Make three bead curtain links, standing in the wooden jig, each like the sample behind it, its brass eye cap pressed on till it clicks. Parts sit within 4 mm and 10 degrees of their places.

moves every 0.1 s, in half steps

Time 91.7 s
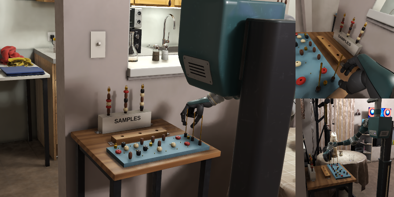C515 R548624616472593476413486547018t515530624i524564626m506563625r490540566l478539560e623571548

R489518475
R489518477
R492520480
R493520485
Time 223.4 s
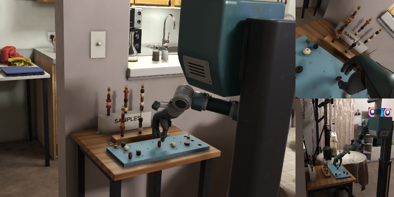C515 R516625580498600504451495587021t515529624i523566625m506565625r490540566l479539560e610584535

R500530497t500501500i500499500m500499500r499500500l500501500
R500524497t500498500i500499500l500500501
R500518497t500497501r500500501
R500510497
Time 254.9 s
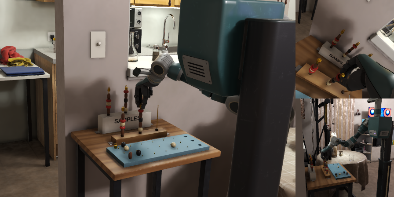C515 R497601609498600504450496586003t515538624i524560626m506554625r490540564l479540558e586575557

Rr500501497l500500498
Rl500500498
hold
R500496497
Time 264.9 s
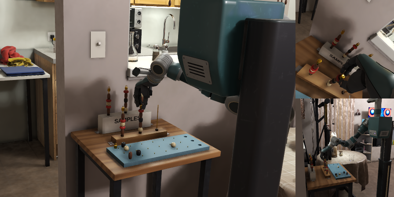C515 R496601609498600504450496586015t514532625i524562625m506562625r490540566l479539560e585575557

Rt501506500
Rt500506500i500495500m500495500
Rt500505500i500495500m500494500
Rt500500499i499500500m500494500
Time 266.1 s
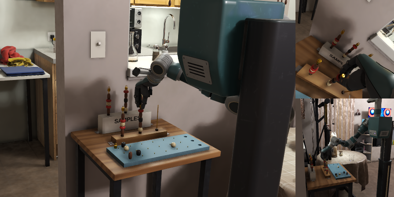C515 R496601609498600504450496586005t515538624i524558626m507557626r491541561l479540555e586575557

R500492497
R500488497
R500490497t501505499r499501499l500500499
Ri499497499
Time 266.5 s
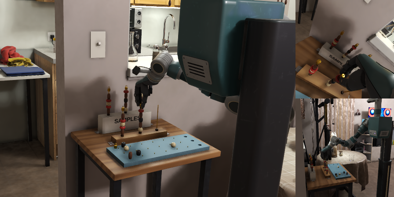C515 R496600609498600504450496586005t515538624i524558626m507557626r490541561l479540555e585575557

Rm500497499
Rr500500499
R498496496
R498486496t500506498
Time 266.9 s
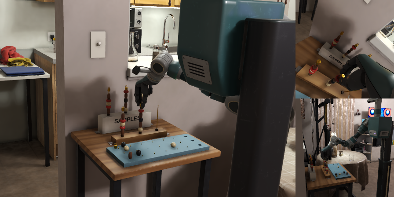C515 R496600609498600504450496586004t515537625i524558625m507556626r490541560l478540554e585575557

R498476499
R498470499l500501499
R498472499
R500482497
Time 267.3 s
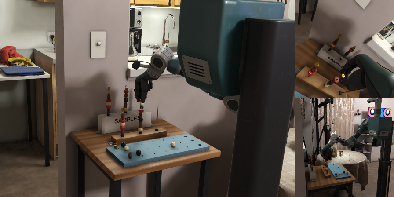C515 R496594609498600504450496586004t515538625i524558625m507556626r490542560l478541554e584573559

hold
hold
hold
R501510496
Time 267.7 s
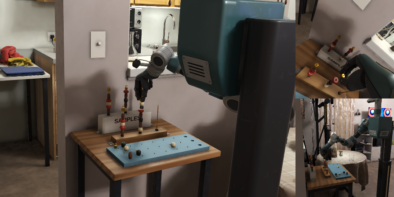C515 R496594609498600504450496586004t515538624i524558625m507556626r490542560l478541554e584573559

R499520494
R501524496
R502522497e508502499
R503518500
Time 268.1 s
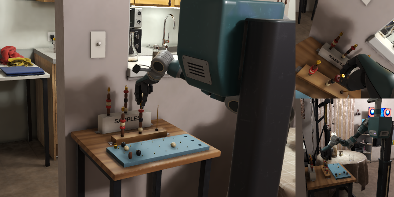C515 R497599609498600504450496586004t515538624i524558625m507556626r490542560l478541554e585574558

R499512502
R498510499
R498510496
hold
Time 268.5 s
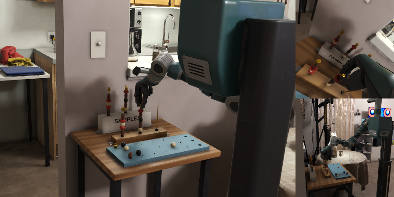C515 R496601609498600504450496586004t514538624i524559626m507556626r490542560l478541554e586575558

hold
hold
R500488497
R501472496
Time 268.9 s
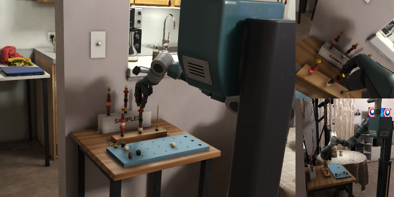C515 R496599609498600503450496586004t514538624i524559626m507556626r490542560l478541554e586575558

R500462497t502504499r500500499
R500464497m499498499r500501500
R500478497r500500501l501499501
R498492496
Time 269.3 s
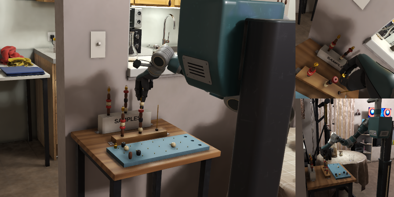C515 R497594609498600504450496586004t515538624i524559626m506556625r490542560l479540554e585573560

Rm500499499
hold
R500500497503500500500
R499502494510500500500
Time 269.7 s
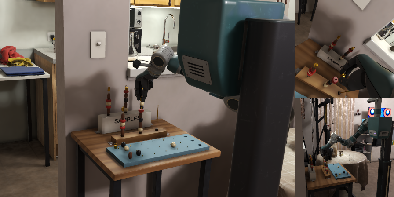C515 R496594609498600505450494586004t515538624i524559626m506556625r490541560l479540554e585573559

R500506490520500499500
R499510487524498497500t500504499
R500510490524498497500
R499506494516500499500t500505499
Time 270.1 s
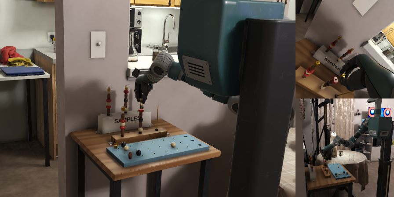C515 R496595608499598521449481584004t515538625i524559626m506556625r490541560l479540554e587575557

R500502497506500499500
hold
Rr500500499
R499500494i500496499l500501499
R499508494t500505498
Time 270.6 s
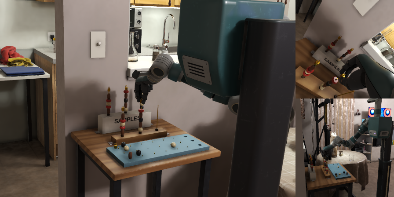C515 R496596608499598522449480584004t515538625i524559626m506556625r490541560l479540554e588576556

R499516492
R499518494
R500514497
R500512500
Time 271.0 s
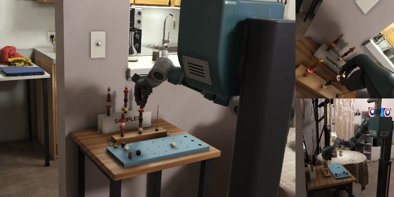C515 R496599607499598522449481584004t514538624i525558626m506556625r490541559l479541554e588577555

R500510500
R500510500
R500508497
hold
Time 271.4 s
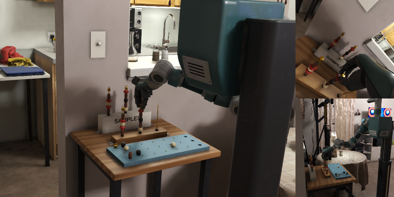C515 R496602608499598522449481584004t514538624i525558626m506556625r490541559l479541554e589577554

hold
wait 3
Rt502505499i498496498m500499500
hold
hold
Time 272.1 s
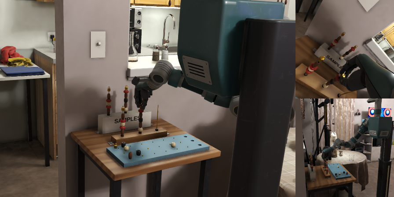C515 R496602608499598522449481584004t515538624i524558625m506556625r490541559l479541554e589577554

R500500497t502509497i499494498m500497499r500501499
R500504497t501511497i499493498r500501498l500500499
R500506497r500501498l500501498
R500506497t501510497i499492498r500501498
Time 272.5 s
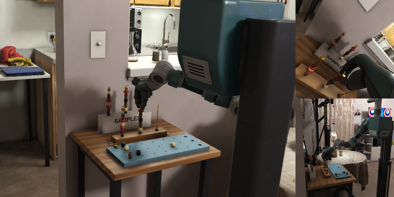C515 R496602608499597522449480584002t515539624i524558625m506556625r490542558l478541552e589577554

R500506497m500497498
Ri498492497r500500499l500500499
hold
hold
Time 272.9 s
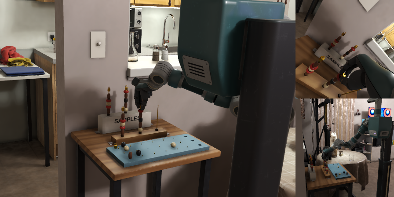C515 R496602608499597522449480583002t514540624i524558625m506556625r490543556l478542551e589578554

R500506497
hold
hold
Rt502507498i499494498m500498500
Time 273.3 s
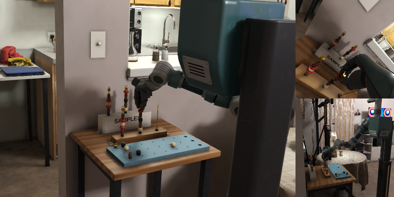C515 R496602608499597522449480583002t514540624i524558625m506556624r490543556l478542551e588578554

Rt501502499i500498499m500499500
Rt500499500i500501500m500501500
Rt500499500
Rt500498500i499502500m500502500
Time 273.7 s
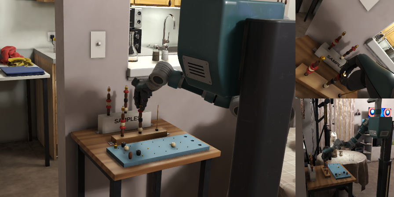C515 R496603608499598522449480584004t514538624i524560625m506557625r490543556l478542551e588578554

Rt500498500i500502500m500503500
Rt500496500i500504500m500505500
R500500497t500496500
Rt500496500i500501500m500501500r500499502l500499501
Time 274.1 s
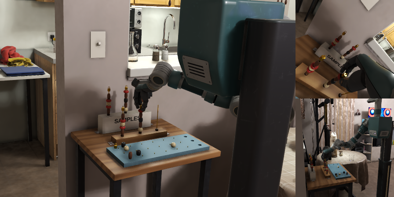C515 R496603608499598522449481584013t514534624i524564625m506561625r490543556l478542551e589578554

Rt501497500i500498500m500500501r500498504l501497503
Rl501498505
Rm500501500r500497504
R500498497r500499505l500500502
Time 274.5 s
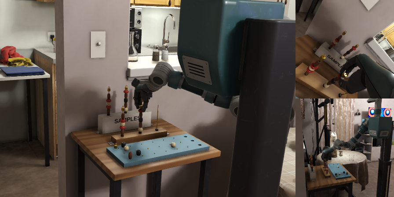C515 R496603608499598522449481584015t515532624i524562625m506561625r490540561l479539555e589578554

R500494497l500500502
R500490497r500501503
R500488497l500500502
R500488497
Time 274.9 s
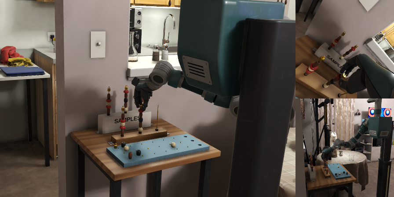C515 R496602608499598522449481584015t515532624i524562625m506562625r490540565l478539558e588577554

Rl500500502
R500496497
Rl501500501
hold
R500496497
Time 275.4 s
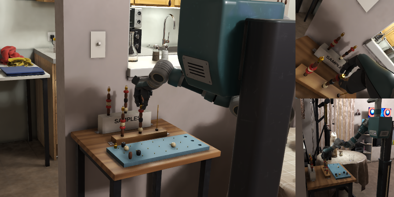C515 R496601608499598522449481584015t515532624i524562625m506562625r490540566l479539560e588577554

R500482497e500490510
R500468497e500488514
R505466496
R512476494
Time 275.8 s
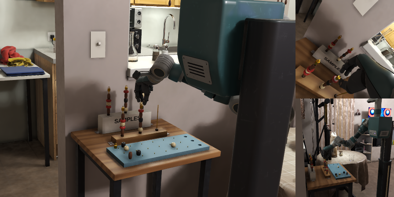C515 R497595608499598522449480584015t515532624i524562625m506562625r490540566l479539560e589576556

R516490492
R513502492
R506508495
R502510497
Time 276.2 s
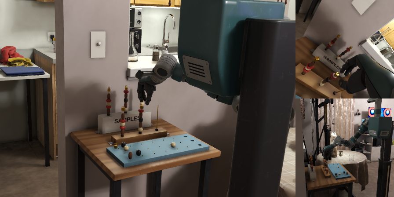C515 R500596607499598522449481584015t515532624i524562625m506562625r490540566l479539560e591576556

R500510497
R500508497
R498508496
R500508497
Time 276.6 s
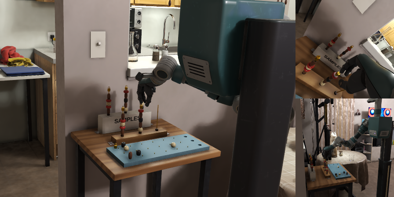C515 R500597607499597522449480584015t515532624i524561625m506562625r490540566l479539560e591576555

R500508497i499501500
hold
hold
hold
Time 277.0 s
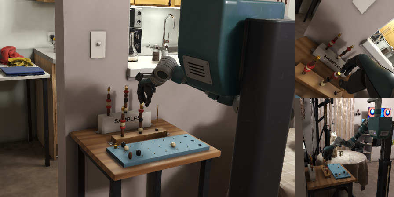C515 R500597607498597522449480583015t515532624i523562625m506562625r490540566l479539560e591576555

R500494497
R500484497498500499500
R493480503490502500500i501500500
R485482507480502501500
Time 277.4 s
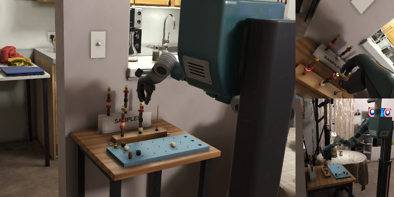C515 R499595608499599517449484585015t515532624i524562625m506562625r490540566l479539560e590576556

R483492507476500503500
R484502506478500504500
R492510504486500502500
R497514500496500499500
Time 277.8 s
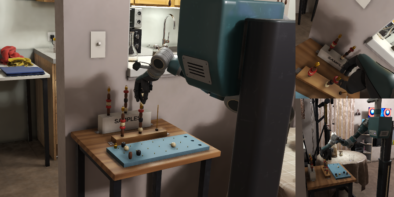C515 R496596609497600504449495586015t515532624i524562625m506562625r490540566l479539560e585574559

R500518497
R498518496
R500518497
R500516497
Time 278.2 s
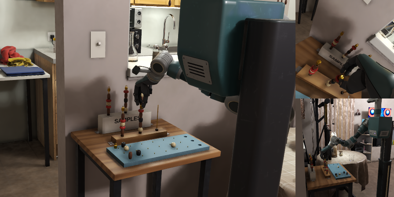C515 R496600609498600504450496586015t515532624i524562625m506562625r490540566l479539560e585575557

R500510497
hold
hold
Rt500502500i500498500m500498500
Rt500505500i500496500m500496500
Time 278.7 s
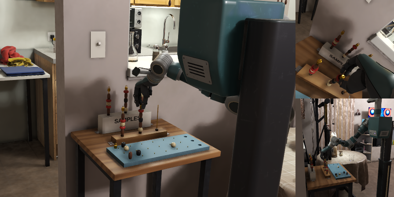C515 R496601609498600504450495586013t515533624i524561625m506561625r490540566l479539560e585575557

Ri500495500m500496500
Rt500504500i500495500m500496500
Rt500504500i500495500m500496500
Rt500499500i500495500m500496500
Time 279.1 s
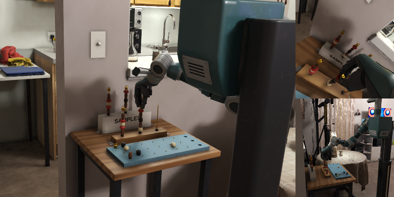C515 R496601609498600504450495586005t515536625i524556626m506557625r490540566l479539560e585575557

Rt500503499i499499499m500500499
Rt501507498i499499499m500499499r500500498l500500498
Rr500500497
Ri499497499m500497499l500500497
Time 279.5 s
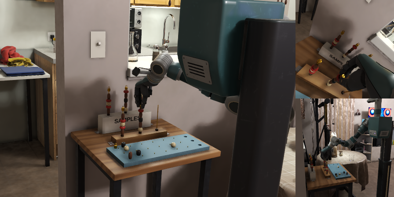C515 R496601609498600504450495586004t515537624i524556625m506557625r491540563l479539558e585575557

Rr500500497
Rl500500498
Rr500501498l500501498
hold
R500494497
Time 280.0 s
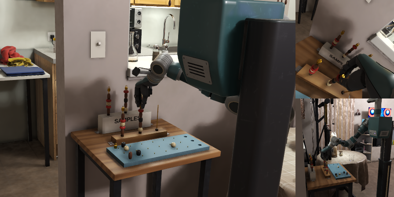C515 R496601609498600504450495586004t515537624i524556625m506557625r491541560l479540555e585575557

R500488497r499501498l500501499
hold
hold
hold
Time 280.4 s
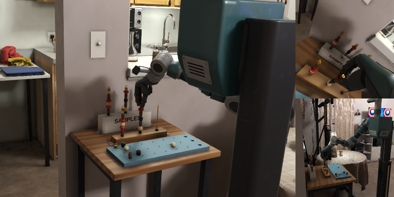C515 R496599609498600504450495586004t515537624i524556625m506557625r490542559l478541554e585575557

R500504497
R500508497
R500508497
hold
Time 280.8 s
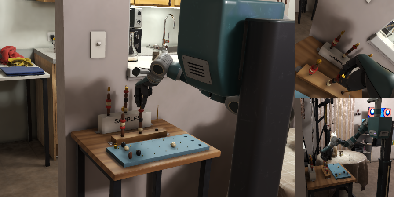C515 R496601609498600504450495586004t515537624i524556625m506557625r490542559l478541554e586575557

hold
Rt500504499i500498499m500498499
Rt500501500i500499500m500499500
Rt500499500i500501500m500501500
Rt500499500i500502500m500502500
Rt500498500i500502500m500502500
Rt500498500i500503500m500503500
Rt500495500i500506500m500505500r500500501l500500501
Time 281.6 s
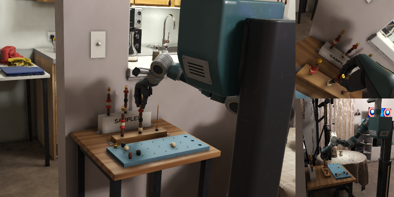C515 R496601609498600504450495586009t515535625i524559626m506559625r490542559l478541554e586575557

Rt500492500i500508500m500507500r500500502l501498503
Rl501499504
Rr500500502l501499503
Rr500500502l500500502
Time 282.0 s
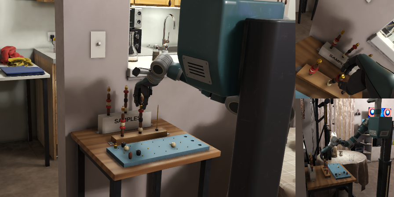C515 R496601609498600504450495586024t515527625i524567626m506566625r490541562l479540558e586575557

Rr500500502l500500502
Rr500500502
Rr500500502
R500494497
R501478496r500499501
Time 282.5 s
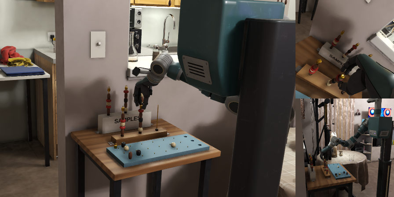C515 R496600609498600504450495586024t515527625i524567626m506566625r490541565l478540559e586575557

R503460490r500499501l500499500
R512454472e511492508
R522462455500502500500e522498501
R526482450500508500500r500500501l501500500
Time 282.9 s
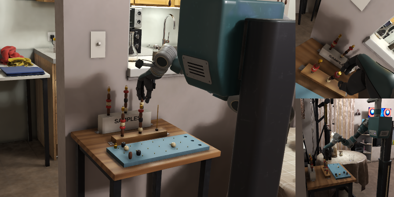C515 R500592602497600504451495587024t515527625i524567626m506566625r490540565l478539559e588574558

R520504451500512500500
R506526440498514499500
R493544427498516499500
R486556416501514498500
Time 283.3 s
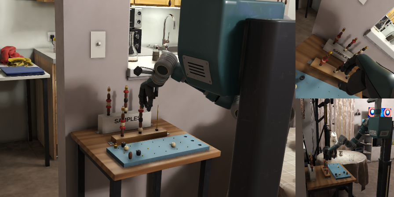C515 R501598589498600504461495592024t515527625i524567626m506566625r490540566l479539559e589580551

R485562411501512498500
R484562408500512500500
R483562410498512499500e489528446
R484562412498512499500e488524447
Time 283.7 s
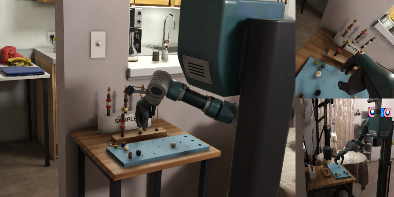C515 R498612570498600504469496595024t515527625i524567626m506566625r490540566l479539559e587587538

R485560418500512500500e488522447
R489552436500508500500
R493540458500504500500
R497522480500502500500
